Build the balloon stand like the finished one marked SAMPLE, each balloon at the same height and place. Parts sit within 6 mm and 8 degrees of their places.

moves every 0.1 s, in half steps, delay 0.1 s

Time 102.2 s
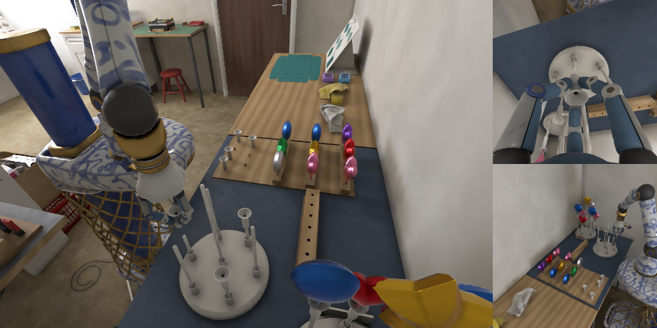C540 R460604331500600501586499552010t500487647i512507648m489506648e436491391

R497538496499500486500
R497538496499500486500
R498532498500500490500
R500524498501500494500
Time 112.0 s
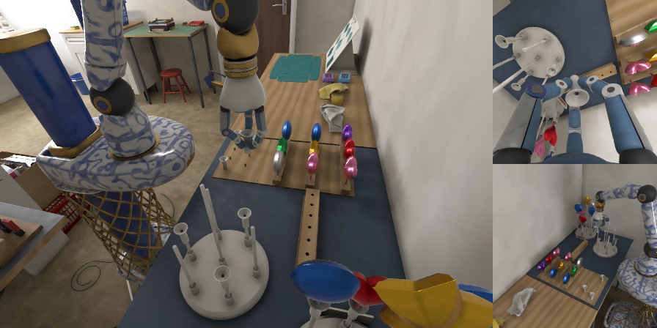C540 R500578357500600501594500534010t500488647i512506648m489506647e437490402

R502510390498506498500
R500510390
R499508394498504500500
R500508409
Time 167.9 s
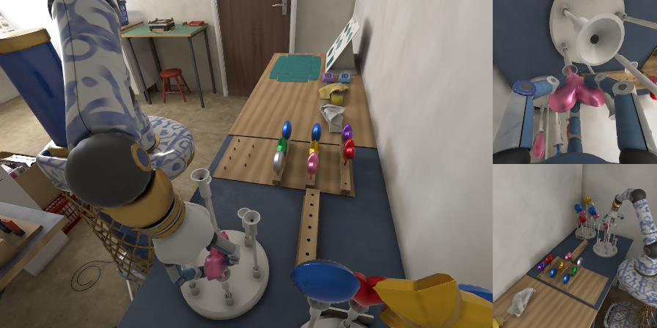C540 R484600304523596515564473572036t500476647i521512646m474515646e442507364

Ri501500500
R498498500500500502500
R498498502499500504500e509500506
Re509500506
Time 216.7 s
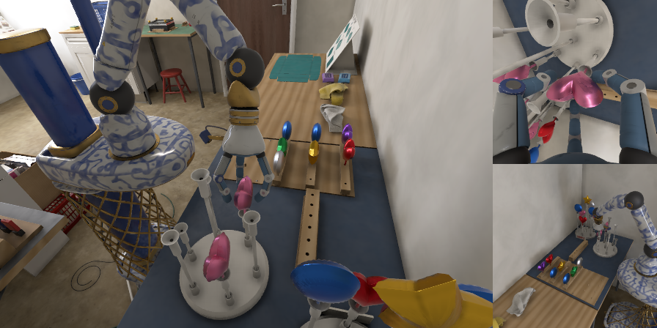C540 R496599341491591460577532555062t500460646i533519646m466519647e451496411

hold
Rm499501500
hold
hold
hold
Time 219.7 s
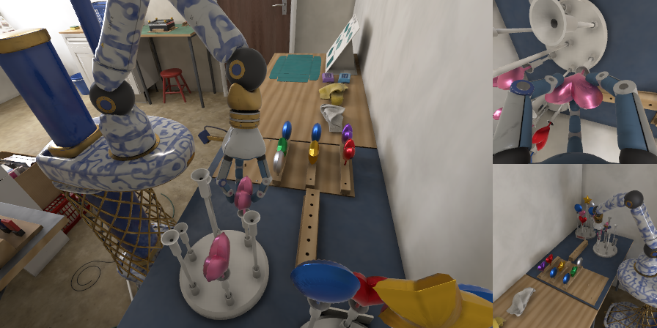C540 R496599342489594467575529560038t500473646i523513646m476514647e451496407

hold
Ri492499498
Rt500503499i493500498m509496496
R498500498499500496500t500502499i495501499m507497497
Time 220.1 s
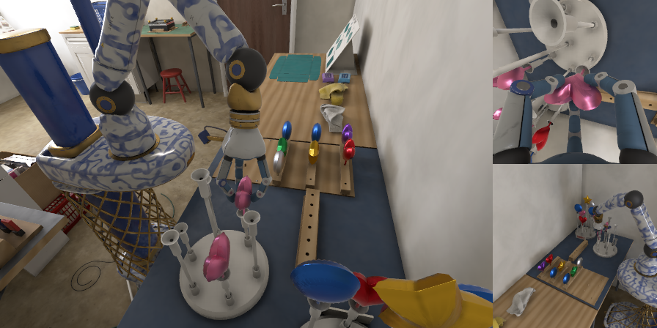C540 R496599342489594467575529560035t500475646i522511645m477513647e451496407

R496500499499500492500t500501500i496501500m506498498
R496498499498500490500t500499500i498501500m505498499
R498498498498500490500i498501500m504499499
Rt500499501i499501500m503499499
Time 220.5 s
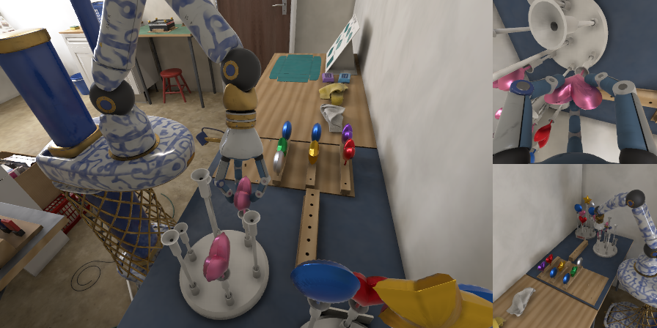C540 R495600341493594467576526559036t500474646i522512646m476513646e449495407

Rt500499501
Ri499501500
Ri499501500m503499499
hold
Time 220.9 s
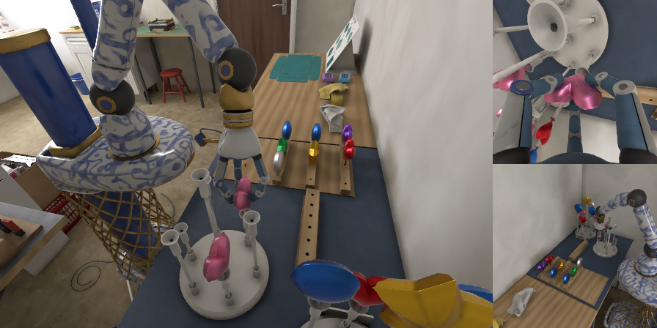C540 R495599341496594466577525559038t500473647i523513646m476513647e447494407

R500500498502500502500i499501500
R500500498505500503500
R500498498505500503500t500499500
Rm502499500
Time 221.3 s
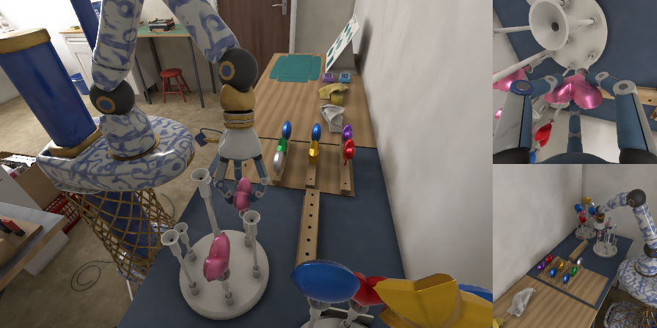C540 R495599341494595468576525560038t500473647i523513647m476514647e448495407

hold
Ri499500500
Rm502499499
Ri499500499
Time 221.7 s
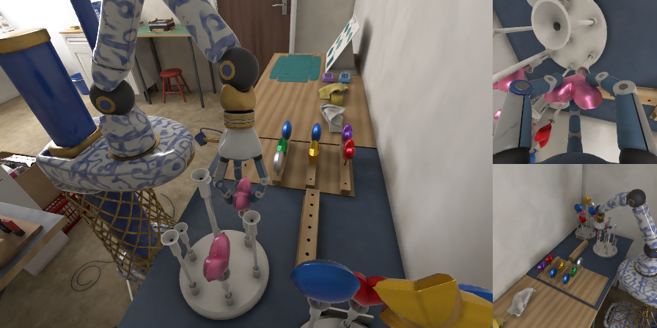C540 R495599341494595469576525560039t500472647i523513647m476514647e448495406

Rt500497500i503502500m498501500
Rt500490500i510506500m491505500
Rt500486500i514508500m487508500
Rt500488500i512507500
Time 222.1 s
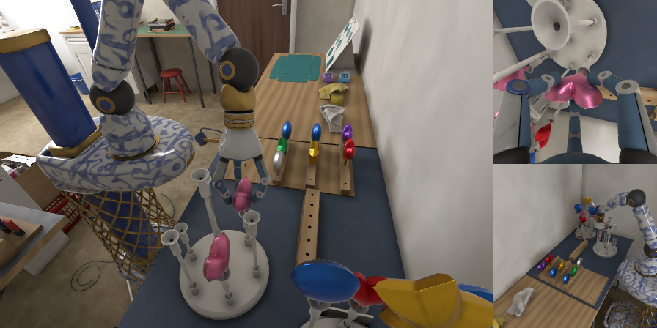C540 R495599341494595469576525560045t500468647i526515647m474515647e448495406

hold
hold
hold
hold
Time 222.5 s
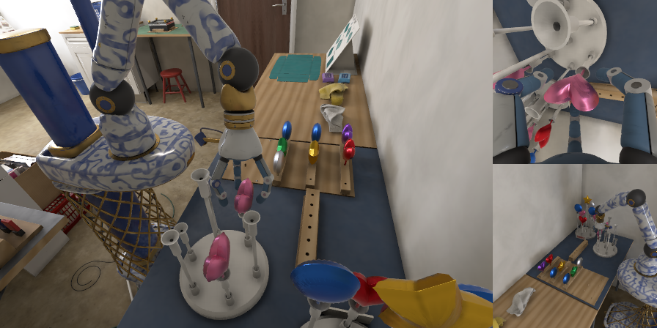C540 R495599341494595469576525560071t500457647i538522647m463521647e448495406

hold
hold
hold
hold
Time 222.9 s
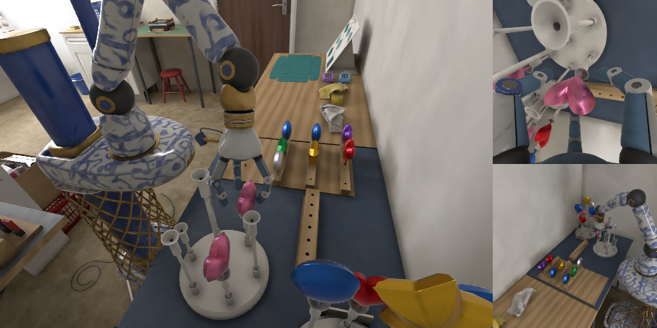C540 R495599341494595469576525560071t500456647i538522647m462521647e448495406

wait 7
R501498494505500503500t500505500i495498500m505497500
R504498487507502507500
R505498485509502506500t500505500i495497500
R506496489509502506500t500505500i496497500m505497500
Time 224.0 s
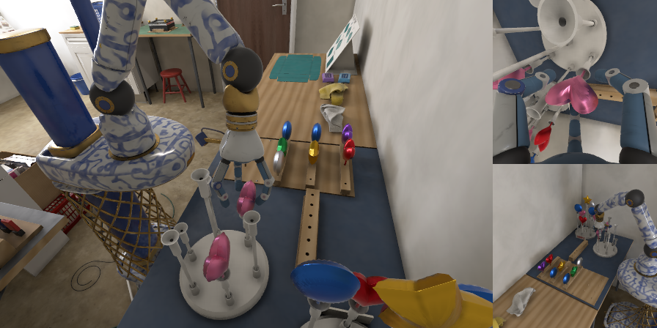C540 R495599339491596472576525560063t500460647i534520647m466519647e450496405

R501496494t500505500i496497500m505497500
Rt500505500i495497500m505497500
R500500500t500505500i495497500m505497500
Rt500505500i495497500m505497500
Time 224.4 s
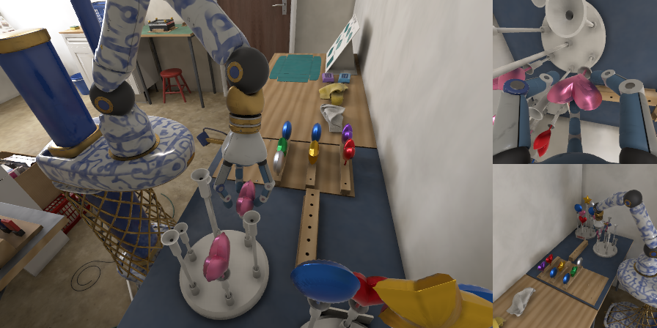C540 R496599338489596475576524561053t500466647i530517647m471517647e452497403

Rt500505500i495497500m505497500
Rt500505500i495497500m505497500
Rt500505500i495497500m505497500
Rt500501500i499499500m502499500
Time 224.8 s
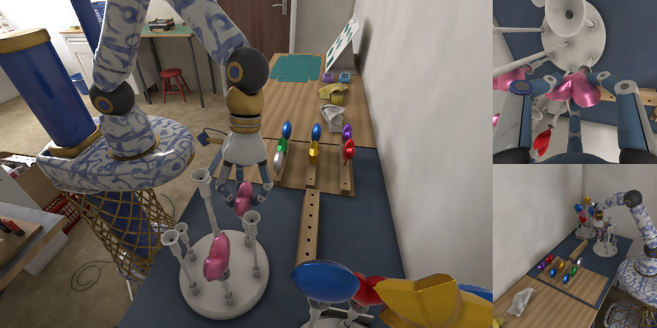C540 R496599338489596475576524560040t500472647i524514647m476514647e452497403

Rt500504499i495498498m506497498
Rt500507497i491495496m510494495
Rt500508497i489495496m512494495
Rm511494495
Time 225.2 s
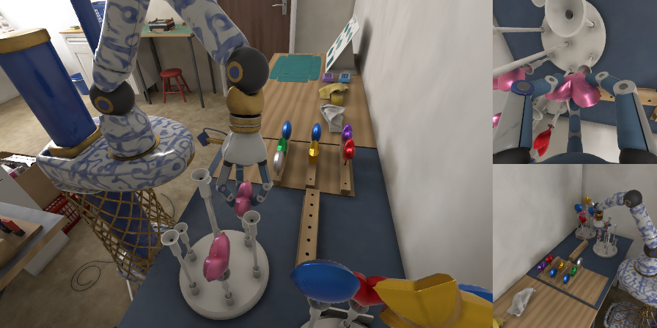C540 R496599338489596475576524560037t500473647i523513647m477513647e452497403

hold
Ri491497497
Rt500504498i493499497m509495496
R499500504496500499500t500502499i495500498m507497497
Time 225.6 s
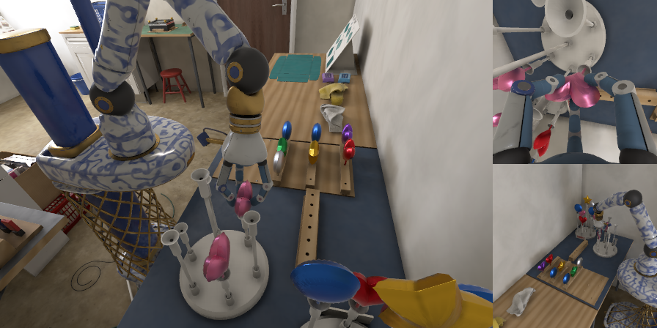C540 R496599338489596475576524560034t500475646i522511646m477513647e452497403

R499500508489500496500t500501500i497501499m505498498
R498500513482500493500t500501500i498501500m504498499
R499500514481500493500t500499500i498501500
R498502513481500493500i499502500m503499499
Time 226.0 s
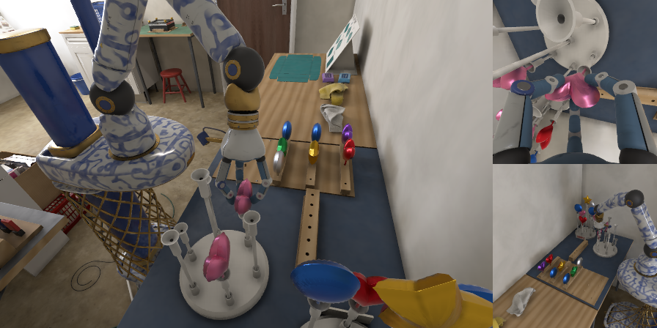C540 R496599340492594467577527558036t500474646i522512646m477513647e450496406

R498502511485500495500i499501500
Rm503499499
Ri500501500
R500500500498500500500
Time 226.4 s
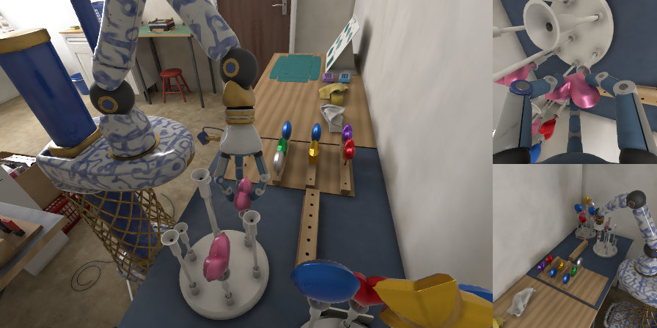C540 R495599341495591459578529556037t500473646i523513646m477513647e448495411

Rm502499499
hold
hold
R500498500503500504500t500499500
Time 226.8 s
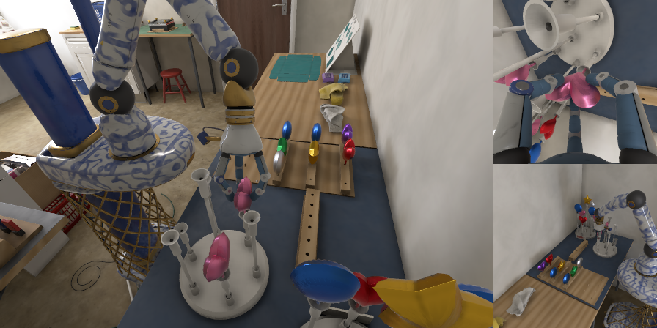C540 R495599342495591458577530556038t500473646i523513646m477513647e448495411

R500498500503500506500
R500498500503500504500
hold
hold
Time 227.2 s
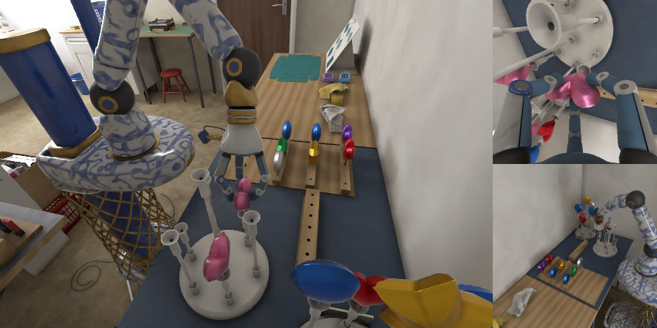C540 R495599342493591460577531556038t500472646i523514646m477513647e449495411

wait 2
R500500500i499500500m501500500
Rt500499500i501500500m499500500
Rt500498500i501501500m499501500
Rt500497500i502501500m498501500
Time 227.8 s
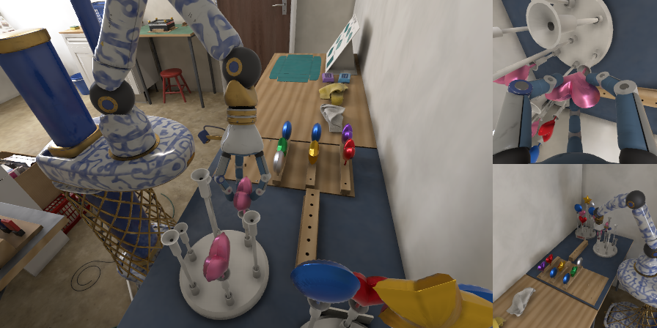C540 R495599342493591460577531556040t500472646i524514647m476514647e449495411

Rt500497500i503502500m498502500
Rt500494500i506503500m494504500
Rt500489500i510506500m490506500
Rt500488500i511507500m488507500
